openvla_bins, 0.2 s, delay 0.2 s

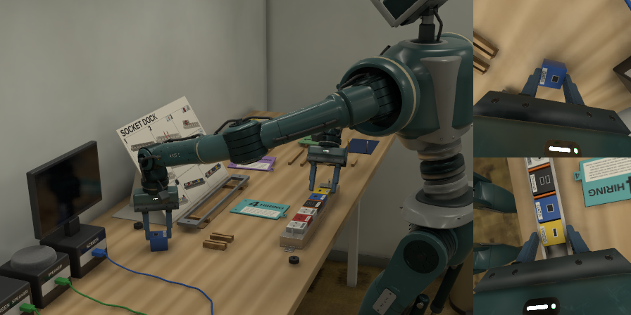R 252 90 1914, -17 97 -19, -93 -9 36, 55. L -200 196 1669, 2 95 32, -99 6 -11, 43. Base. Camera 757, -2 -95 -32

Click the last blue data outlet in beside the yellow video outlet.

131 106 137 135 137 124 128 135 104 125 128 130 129 77 128 128 128
